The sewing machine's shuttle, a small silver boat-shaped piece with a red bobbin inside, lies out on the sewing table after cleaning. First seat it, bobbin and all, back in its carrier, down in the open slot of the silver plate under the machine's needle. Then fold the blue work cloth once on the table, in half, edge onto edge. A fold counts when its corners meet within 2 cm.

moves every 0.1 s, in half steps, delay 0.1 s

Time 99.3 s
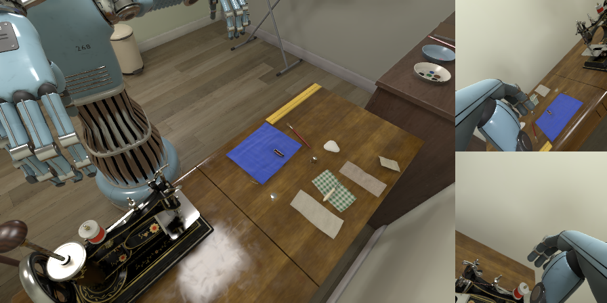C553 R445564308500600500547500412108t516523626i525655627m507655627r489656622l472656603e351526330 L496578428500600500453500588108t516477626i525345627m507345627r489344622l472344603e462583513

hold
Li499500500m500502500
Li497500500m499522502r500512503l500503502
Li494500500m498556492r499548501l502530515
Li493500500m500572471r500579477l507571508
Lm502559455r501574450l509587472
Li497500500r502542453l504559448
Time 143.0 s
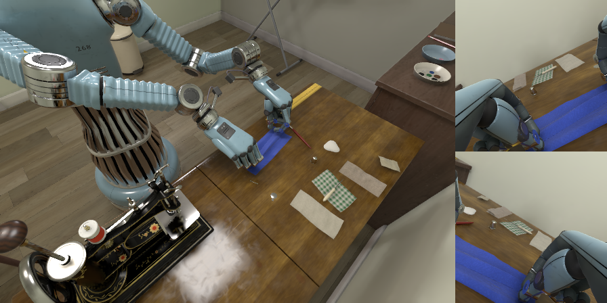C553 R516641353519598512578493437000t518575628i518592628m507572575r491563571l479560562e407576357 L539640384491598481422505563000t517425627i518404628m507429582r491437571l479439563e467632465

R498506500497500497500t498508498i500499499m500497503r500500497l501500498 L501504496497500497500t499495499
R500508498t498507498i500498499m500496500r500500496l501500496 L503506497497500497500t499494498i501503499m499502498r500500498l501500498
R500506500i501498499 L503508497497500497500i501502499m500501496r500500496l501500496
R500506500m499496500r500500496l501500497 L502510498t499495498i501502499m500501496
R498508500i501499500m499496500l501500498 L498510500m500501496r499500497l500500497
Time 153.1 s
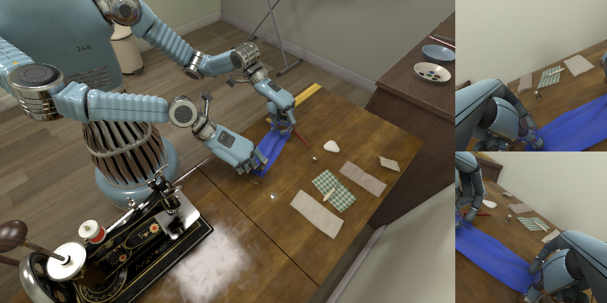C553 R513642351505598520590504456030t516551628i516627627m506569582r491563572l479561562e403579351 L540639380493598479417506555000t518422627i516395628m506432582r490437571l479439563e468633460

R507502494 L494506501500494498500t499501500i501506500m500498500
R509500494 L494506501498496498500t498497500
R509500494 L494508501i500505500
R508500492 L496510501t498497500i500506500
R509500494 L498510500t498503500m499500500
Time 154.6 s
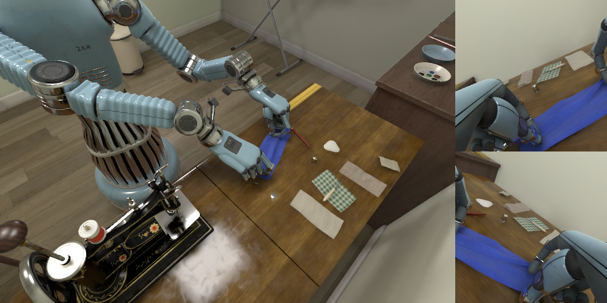C553 R517644347506598520590504456030t516551628i517626627m506569582r491563572l479561562e407582359 L539644380496597478415509551000t518418625i518406627m506430580r491438565l480439557e463636460

Ri499502501 L507504494503498505500t498503501i499495501m501501498r499500502l501500501
L509504494504500507500t498511502i498484501m501501500r499500506l501502504
L507506496503500505500t498516501i498479501m500501501r500500505l501500507
L507506496503500503500t498519500i499480500m500501501
L505506497t498514499r500500503
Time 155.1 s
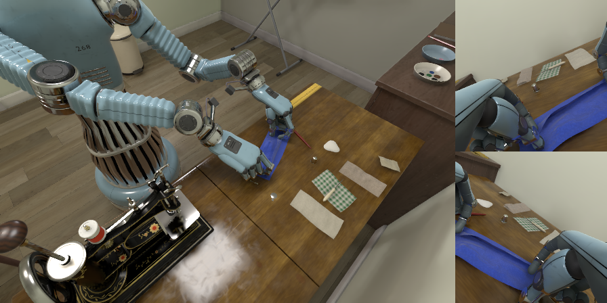C553 R517643347506598520590504456030t516551628i516627627m506569582r491563572l479561562e407582359 L540644379493598480414504551000t518427627i517392628m507430581r491438568l480440559e466635458

L505506497t498511498r500500503l501500502
L505506497t498507499i500501500
L505506497r500499501
L505506497500500502500
L505504497t498506498
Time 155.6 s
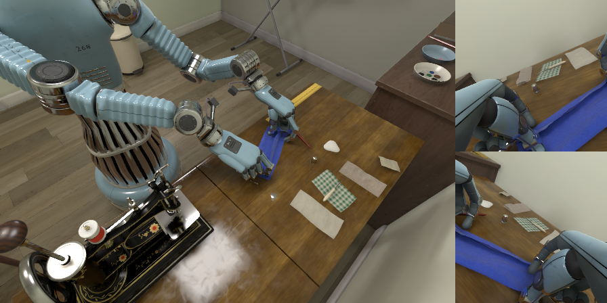C553 R517643347506598520590503456030t516551628i516627628m506569582r491563572l479561562e407582359 L542644379492598480414503551016t517439627i517383627m507430581r491438571l480440563e468634457

L507500496t497505498
L507492496
Ri499502500 L505482497
L503476497t499503500
L503478497t500501500
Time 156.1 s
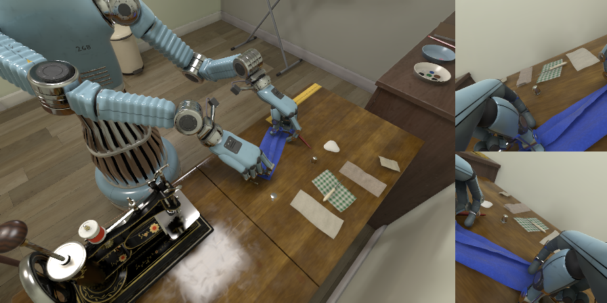C553 R518643347506598520590503456030t516551628i516627628m506569582r491563572l479561562e407582359 L543642378491598481414502551014t516438627i516383627m507430581r491437571l480440563e470633456

L502482500
hold
L500496498
Ri500502501
L500500500t499500500
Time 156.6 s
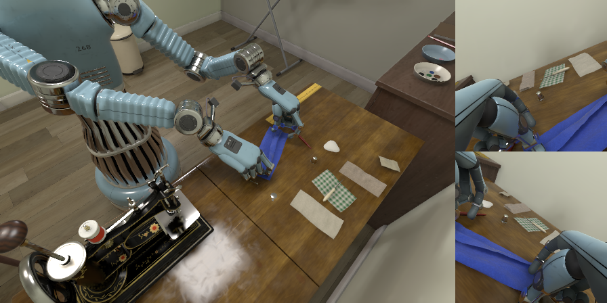C553 R518643347506598520590504456030t516551628i516628627m506569582r491563572l479561562e407582359 L544639378491598481414502551015t517439627i516383627m507430581r491437571l480440563e471632455

hold
Ri500501500
hold
L500502500
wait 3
L490498482502514500500t500495499i500505500
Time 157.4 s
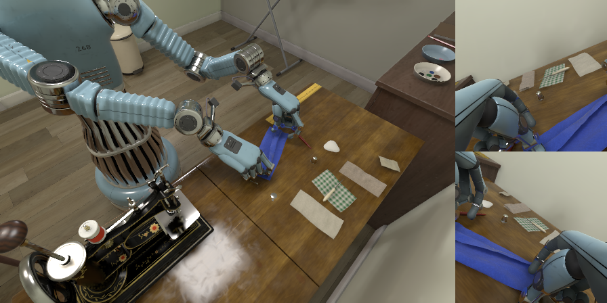C553 R518643347506598520590504456030t516551628i516628627m506569582r491563572l479561562e407582359 L544639378491598481414502551015t517439627i516383627m507430581r491437571l480440563e471632455

L482498465503526497500
Ri500500501 L478498458505532497500i500505500
L474498457505534497500t499498500m500501499r499500499l500500498
L474496457503534497500i500501500m500501500r499500501l500500499
L476498456504534499500t499499500
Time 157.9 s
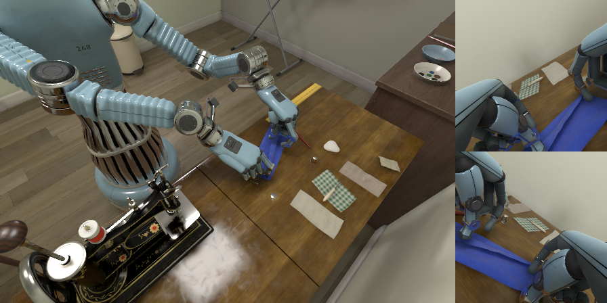C553 R518643347506598520590503456030t516551628i516627627m506569582r491563572l479561562e407582359 L538639368489599487430502572008t517434627i516389627m507430581r491437571l479440562e475628454

L479500462504532499500l501500501
L481502467503528497500
L487512478502516500500
L493520487
L497522495
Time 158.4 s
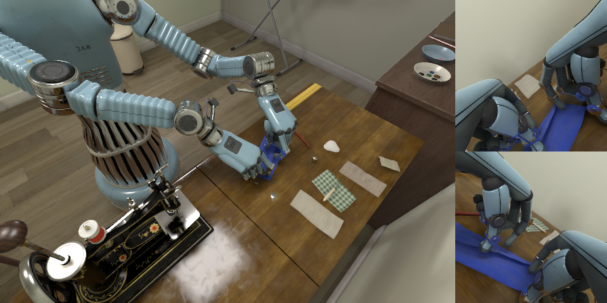C553 R518643347506598520590503456030t516551628i516627628m506569582r491563572l479561562e407582359 L533640360488599493448500586007t517434627i516389627m507430581r490437572l479440563e479625450

L498522498
L500514498
hold
hold
hold
L503498505497498497500t499495501i501511500
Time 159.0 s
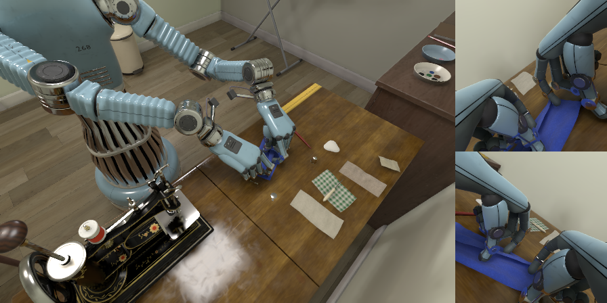C553 R518643347506598520590503456030t516551628i516627628m506569582r491563572l479561562e407582359 L533644359488599493448500586007t517434627i516389627m507430581r490437572l479440563e478626450

L506498511497494495500t499493500
L507500513497494495500t499494499i500505500
Ri500501500 L507500513497494495500t499496499i500503500
Ri500501500 L507500513496492493500
Ri500501500 L506500511496492493500
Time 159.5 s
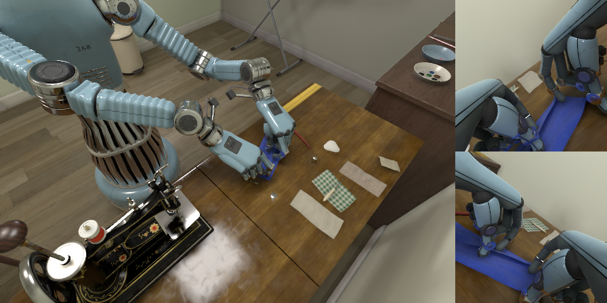C553 R518643347506598520590503456030t516551628i516627628m506569582r491563572l479561562e407582359 L535644362492599490445504583000t517428627i517397628m507431581r490437572l479440563e476628452

Ri499500500 L506500511497494495500
L507500513497494495500t498498499
L507500513497494495500t499493498i501508498m501499498r500500497l501500498
Ri500500501 L505500511497494495500t499489497i502514496m501501496r500501496l501500496
L503498505497496497500t498500501i499500500m501499500r500499500l501500500
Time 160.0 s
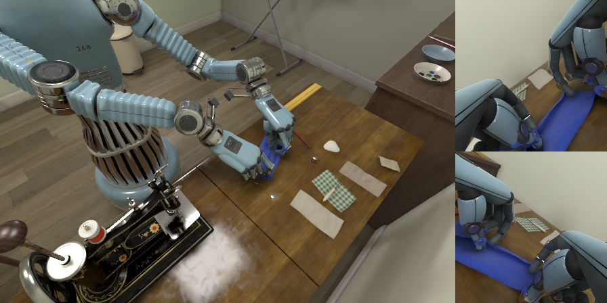C553 R518643347506598520590504456030t516551628i516627627m506569582r491563572l479561562e407582359 L537644365499599486440510579000t518422626i518399627m506432581r490437572l479440563e472630455

Lt498500500i500501500m500500499r500499500l501500501
Lt498496498i500505499m500501496r500499497l500499498
Lt498501500i499498501m500501500r500500501l500500501
Li499496501
Lt497502500i499495501l501500502
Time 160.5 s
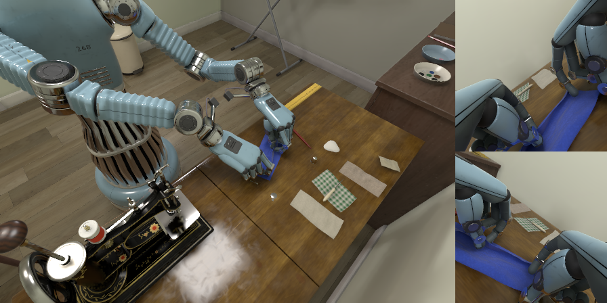C553 R518643347506598520590503456030t516551628i516627627m506569582r491563572l479561562e407582359 L538643366501599485438512578000t518420626i518404627m507430581r491437569l479439560e471631456

Lt498500500i500498500l501500501
L500500498
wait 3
R500500500500500500500i501499500
hold
hold
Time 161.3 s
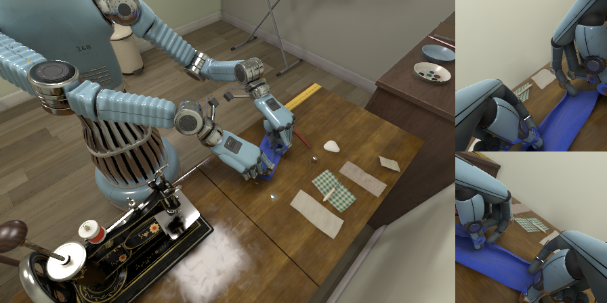C553 R518643347506598520590503456030t516551628i517627627m506569582r491563572l479561562e407582359 L538643365501599485439512578000t518423627i518399628m507430581r491437572l480440563e472631456

hold
hold
Ri499501501
hold
hold
hold
Ri500501500
hold
hold
hold
Ri500501499
hold
hold
hold
hold
hold
Ri500500501
hold
hold
hold
hold
hold
hold
Ri499500500
hold
hold
hold
hold
Ri501499500
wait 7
Ri499500500
hold
hold
R498502500
hold
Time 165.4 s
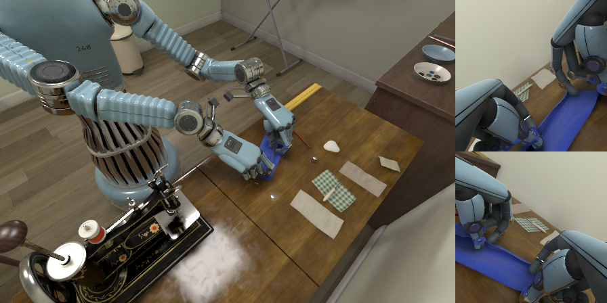C553 R518643347506598520590503456030t516551628i516627627m506569582r491563572l479561562e407582359 L538643365501599485439512578000t518423627i518399628m507430581r491437572l480440563e472631456

Ri501500500
R500500500500500500500
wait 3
Ri500500501
hold
hold
R498500500
hold
hold
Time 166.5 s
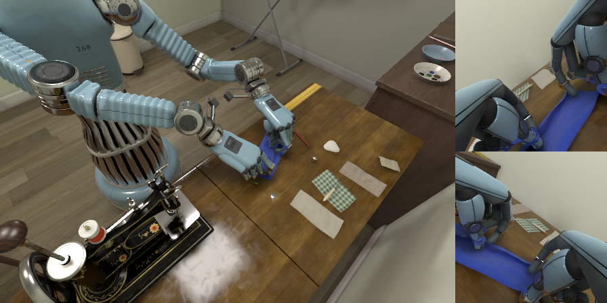C553 R518643347506598520590503456030t516551628i516627628m506569582r491563572l479561562e407582358 L538643365501599485438512578000t518423627i518399628m507430581r491437572l480440563e472631456

hold
hold
hold
Ri499500500
hold
hold
hold
hold
hold
hold
Ri501500499
hold
hold
hold
hold
hold
hold
Ri499500501
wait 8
L500498500500502500500t498500500i499497500
R500502500i501500500 L499498496505514497500t498506500i499495500
R500504500 L496498493508526492500t499500498i499495500
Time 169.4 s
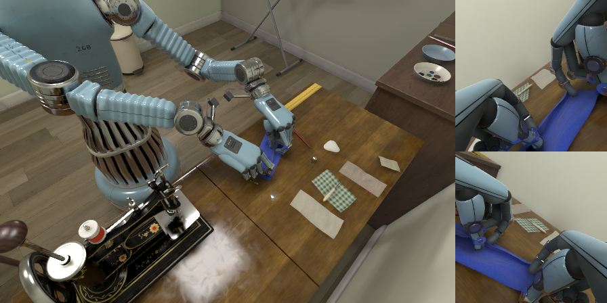C553 R518643347506598520590503456030t516551628i516627627m506569582r491563572l479561562e407582358 L538643365500599485439512578000t518423627i517399628m507430581r491437572l480440563e472631456

L496498491510532492500t499502499
L498500490512532491500t498504500
L498498492510530492500
L497500497509528494500
Ri499501501 L501500506505516497500
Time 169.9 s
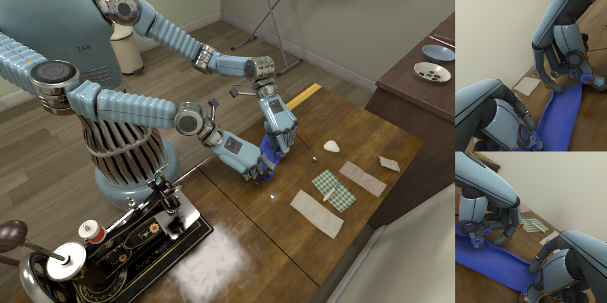C553 R518644347507598520590503456030t516551628i517627627m506569582r491563572l479561562e407582359 L537643363505600494464507593000t517428626i517394628m507431581r491437572l480440563e479624457

L505498513
L506498519500500500500
L506500519
L508500519
L508500519
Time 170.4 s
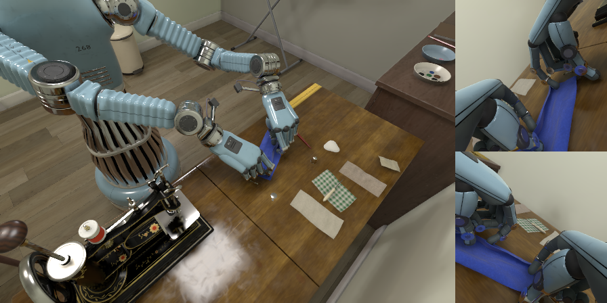C553 R518643347507598520590503456030t516551628i516627628m506569582r491563572l479561562e407582359 L538643367507600496471506595000t516429626i517394628m507431581r491437572l480440563e481621459

L506500517
Ri500502500 L506500517
L506500517
L508500517500498500500
L508498517
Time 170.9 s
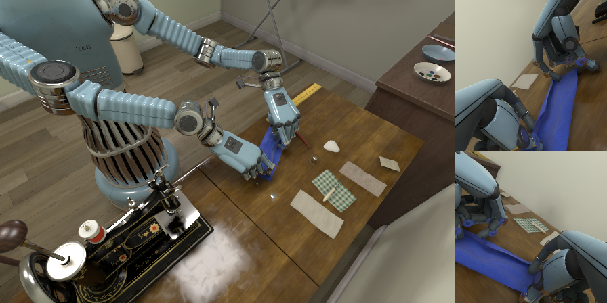C553 R518643347507598520590503456030t516551628i516627627m506569582r491563572l479561562e407582359 L540643372507600496471506595000t516429626i517394628m507431581r491437572l480440563e480621462

L507498515502498500500
L505500515502498500500
L506500517500496500500
L508500517
L507500513500498500500
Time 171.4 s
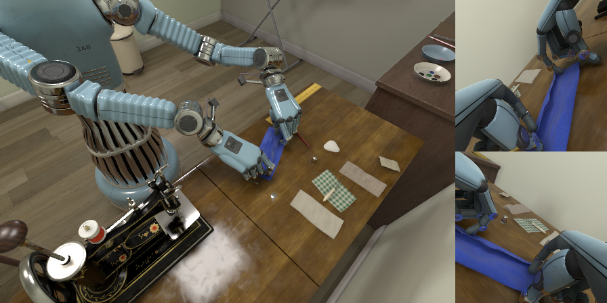C553 R518643347507598520590503456030t516551628i516627627m506569582r491563572l479561562e407582359 L542643377507600497468505595000t516429626i517394628m507431581r491437572l480440563e480620465

L504500507
hold
hold
L498480500t500495500i500505500
L498460500500498500500t500492500
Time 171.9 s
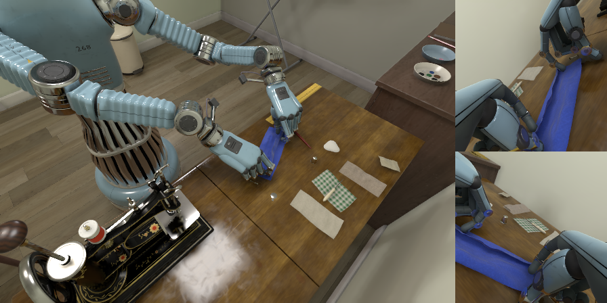C553 R518643347507598520590503456030t516551628i516628627m506569582r491563572l479561562e407582359 L543643378507600497467505594000t516429626i517394628m507431581r491437572l480440563e480620466

L495462503496492499500i500505500
L493476508491484498500i501505500
L492488510487476497500t499498499i500505500
L492498510485472497500t499490497i500505500
Ri500500501 L492500510483470498500t499491497i500505500
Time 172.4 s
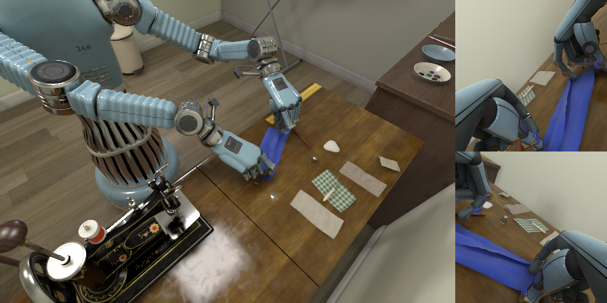C553 R518643347507598520590503456030t516551628i516628627m506569582r491563572l479561562e407582359 L542636380509599492457511589000t517425628i517399628m507429581r491437572l480440563e477622469

Ri501500500 L490502510483468496500i501505500
Ri501500500 L488502511483468496500i501506500e440554489
Ri500501500 L488502511483468496500t498498499i501502499m499503499r500500499l500500499
Ri499500500 L490502510483468496500t498497499i501502499m499502497r500500496l501500497
L490502510483468496500m499502496l501500496
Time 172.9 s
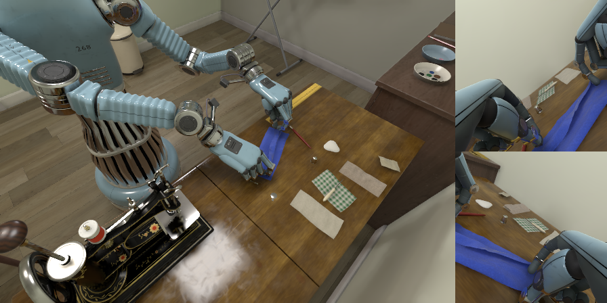C553 R518644347507598520590503456030t516551628i517627627m506569582r491563572l479561562e407582359 L540636382517596479433527569000t518420626i518404628m506429581r491437572l479440563e462635468

L490502510483468498500m500501496r500500496
L490502508485468497500m500501496r500500497l500500497
Ri500500501 L490504508485470495500r499500497l500499497
L489506506485470495500r499499497e437526456
L493508506487476497500i501501499m499502497e452516470
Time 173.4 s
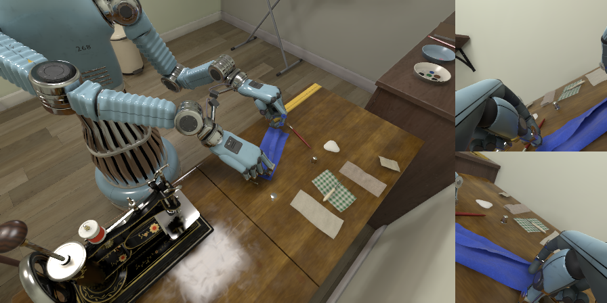C553 R518644347507598520590503456030t516551628i516627627m506569582r491563572l479561562e407582359 L538636385528591470417538541000t517419626i519405627m506428579r491438566l479439557e444646457

L495510503491482498500e467510481
L497514503i501501500e483504498
L498516500m500502497e494500511
L502518500e501498516
L502518500e503498516
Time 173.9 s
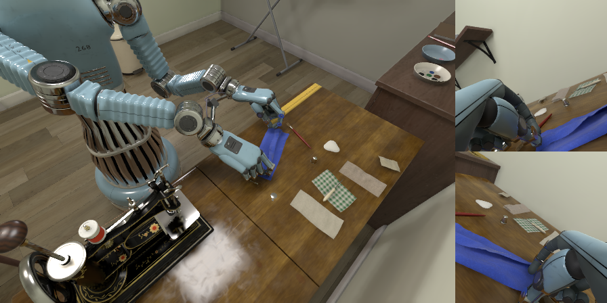C553 R518643347507598520590503456030t516551628i516627628m506569582r491563572l479561562e407582359 L537639386533589468413542526000t517419626i520405627m505428578r490437565l479438556e436648453

L502518500e503498516
L500516500i499501499e503498514
L500508500e502498508
L500502500t500497499i499502499e501498504
Lt500496498i500503499m501501496r500499498l501500498
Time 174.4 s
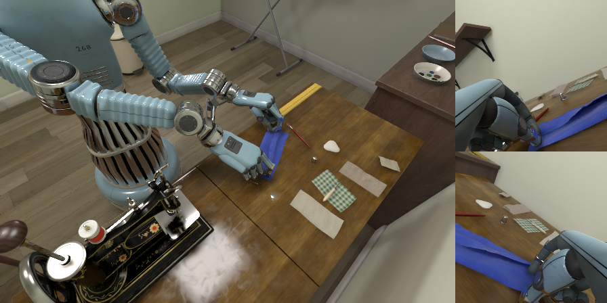C553 R518643347507598520590503456030t516551628i516627628m506569582r491563572l479561562e407582359 L537643386534589468413542527000t517419626i520405627m505429578r490437565l479438556e437648457

Lr500500496l501500497
hold
Lt499497499i499503499m501501496r500500497l500500497
L500492500t499496499m500501497
L498474498t499503501i499496501m501501499r500500502l501500502
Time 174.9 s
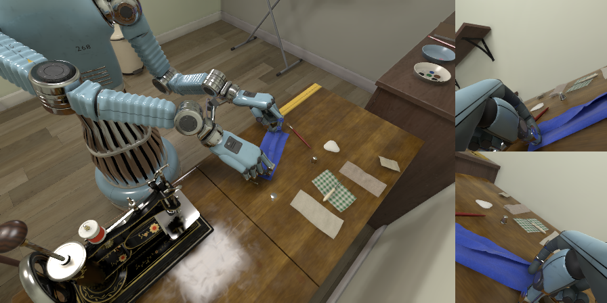C553 R518643347507598520590503456030t516551628i516627628m506569582r491563572l479561562e407582359 L537644386533589468413542527000t518417625i519405627m506429577r491437561l479438553e437648457

Ri500499500 L497460495500502500500t499509501i498486501m501502503r500500506l502503505
L496464480501512504500t499516501i498482500m501502504r500500511l501501506
L495478468501522506500i498486500m501502504
L495490458502530508500t498508500m501501502r499498504l500500502
L496496452502532508500r499499502l501500502
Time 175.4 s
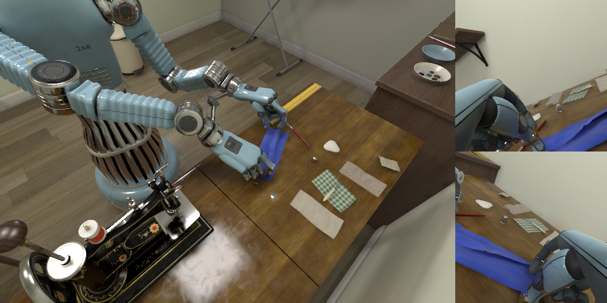C553 R518644347507598520590503456030t516551628i516627627m506569582r491563572l479561562e407582359 L536636382529590466415540534007t518433627i517388627m507430580r491438570l479439558e445645459

L497496449502534508500i500499500m500501501l501500502
L495496448502534510500r500500501l501500502
L495498448502534510500m500500501l500500502
L497498449502534508500l500500502
L498498453502532508500
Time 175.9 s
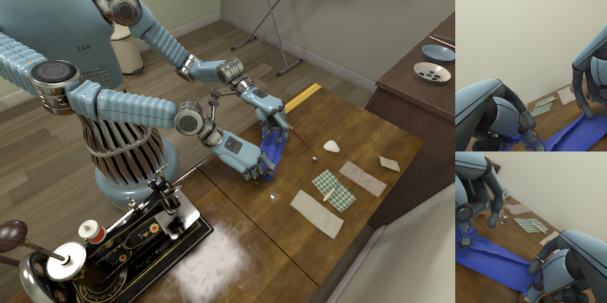C553 R518644347507598520590503456030t516551628i516627627m506569582r491563572l479561562e407582359 L534636368510592463427532560011t517436627i516386627m507431580r490437572l480440561e462636464

Ri499500500 L497502460502528508500
Ri500501500 L498508474501518506500
L501514485498508502500
L501520494
Ri500500501 L502524498500500500500
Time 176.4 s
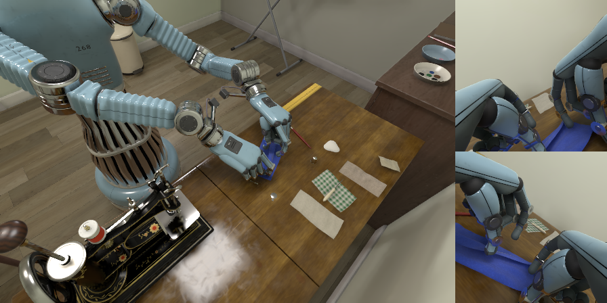C553 R518644347507598520590503456030t516551628i516627627m506569582r491563572l479561562e407582359 L533637359497593463439527575011t517436627i516386627m507431580r490437572l479440563e472628463

L500524500m500500501
L500520500
hold
hold
L500502500
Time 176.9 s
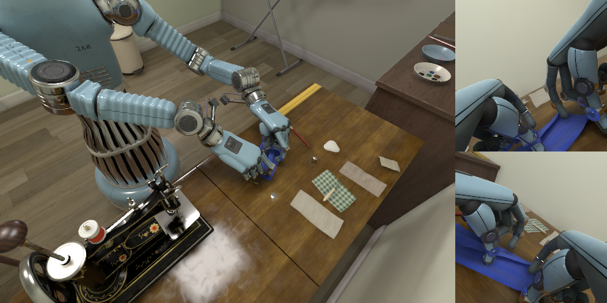C553 R518643347507598520590503456030t516551628i516627628m506569582r491563572l479561562e407582359 L533642358497593463439528575011t517436627i516386627m507431580r490437572l479440563e471630463

Lt499500499
Rt500491500i500509500
R498498500t500483500i500524499 Lt498500499
R496496501t500481501i501529498
R498496500t500486499i501523497
Rt500491498i500505499 Lt498502500
Ri500494501
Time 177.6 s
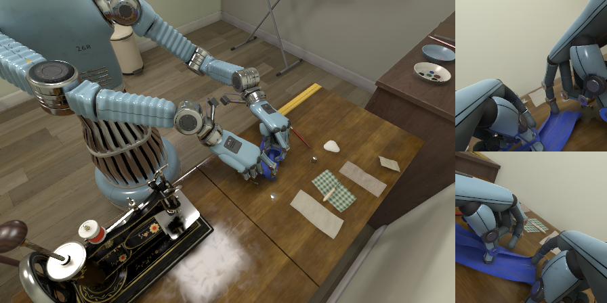C553 R518643347506598520590503456063t516533629i517656626m507569581r491563572l479561562e407582358 L533643358497593463439527575010t517435627i516386627m507431581r490437572l479440563e471630463

Ri499492502
Lt498502500
Ri500498500 Lt498502500
Ri500499500
Lt498502500
